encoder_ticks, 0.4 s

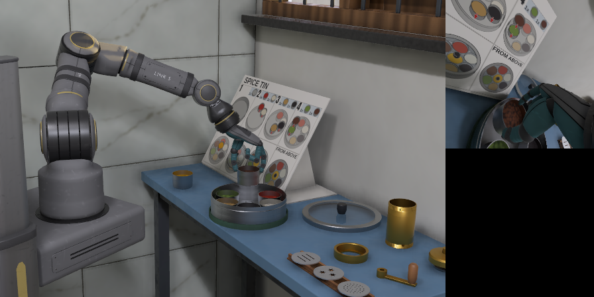R joints -50 57 -76 108 49 33 19, 511 -136 902, 0 0 -100, 51 -86 0, 34, tips 13 8 104, 13 72 105, 5 38 53. Torso joints 530. Base. Camera -802 -1004 1384, 78 56 -27, 59 -81 1
1477,2698,1179,3281,2607,2426,2260,34,13,8,104,13,72,105,5,38,53,530,0,0,2048

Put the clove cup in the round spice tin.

1511,2712,1247,3291,2641,2363,2243,19,13,19,103,14,61,105,5,37,53,530,0,0,2048
